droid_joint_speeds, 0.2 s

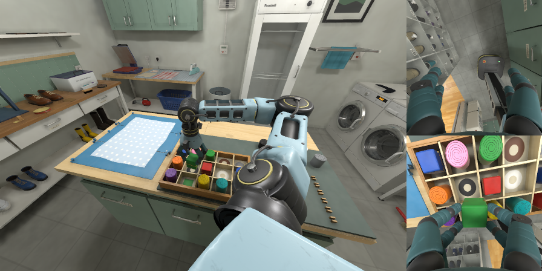R joints 51 97 -50 127 -86 89 20, 348 -381 155, 0 -1 -100, -98 -19 0, 41, tips 19 -28 130, 19 29 131, -19 29 131, -19 -28 131. L joints 134 67 -103 111 -63 109 -43, 383 286 339, 0 0 -100, 0 -100 0, 112, tips 19 66 131, 19 -66 131, -19 -66 131, -19 66 131. Torso joints 731. Base. Head -57 38. Camera 99 -73 584, 42 -66 -62, -84 -54 0

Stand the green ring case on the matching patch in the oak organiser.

[-0.27, -0.25, -0.19, 0.12, -0.43, -0.28, 0.05, 0.77, 0.000, 0.000, 0.000, 0.000, 0.000, 0.000, 0.000, 0.000, 0.000, 0.000, 0.000, 0.000, 0.00, 0.00, 0.00, 0.01, 0.00, 0.00, 0.01, 0.00, 0.000, 0.000, 0.000, 0.000, 0.000, 0.000, 0.000, 0.000, 0.000, 0.000, 0.000, 0.000, 0.000, 0.000, 0.000, 0.00, 0.00, 0.00]
